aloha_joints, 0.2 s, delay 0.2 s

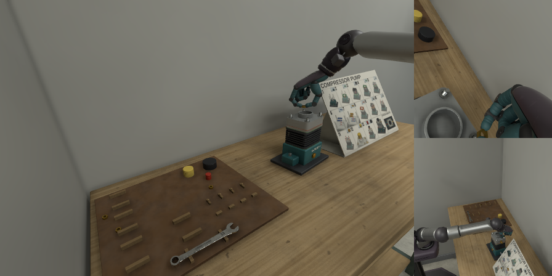R joints 57 57 72 54 -31 67 -40, 655 -221 191, 0 0 -100, 87 50 0, 3, tips 18 34 106, 18 58 108, 7 45 62, -10 42 56, -22 42 51. Torso joints 595. Base. Camera 183 429 417, 82 -42 -40, -48 -87 -9
[1.003, 1.000, 1.260, 0.934, -0.532, 1.177, -0.702, 0.03, 0.018, 0.034, 0.106, 0.018, 0.058, 0.108, 0.007, 0.045, 0.062, -0.010, 0.042, 0.056, -0.022, 0.042, 0.051, 0.595, 0.000, 0.000, 0.000]

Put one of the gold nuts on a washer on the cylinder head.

[1.013, 1.011, 1.253, 0.963, -0.535, 1.145, -0.705, 0.00, 0.018, 0.039, 0.104, 0.019, 0.051, 0.104, 0.007, 0.044, 0.063, -0.010, 0.043, 0.055, -0.021, 0.041, 0.051, 0.595, 0.000, 0.000, 0.000]
